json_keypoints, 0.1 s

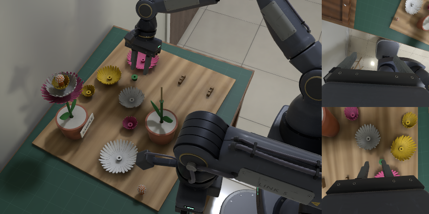R 615 -275 77, 8 32 -94, 96 -26 0, 38. L 347 280 365, 0 0 -100, 0 -100 0, 110. Base. Camera 333 591 1087, 14 -58 -80, -97 -23 0
{"right": {"points": [604.6, -313.8, 190.6, 587.0, -267.7, 77.5, 642.5, -282.9, 77.3]}, "left": {"points": [346.8, 279.8, 485.5, 346.6, 214.9, 365.4, 346.6, 344.9, 365.5]}, "base": [0.0, 0.0, 0.000]}

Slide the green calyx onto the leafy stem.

{"right": {"points": [623.4, -320.3, 179.2, 604.1, -282.1, 63.5, 659.6, -297.2, 63.5]}, "left": {"points": [346.6, 280.0, 485.4, 346.5, 215.1, 365.3, 346.5, 345.1, 365.5]}, "base": [-0.1, -0.1, 0.000]}
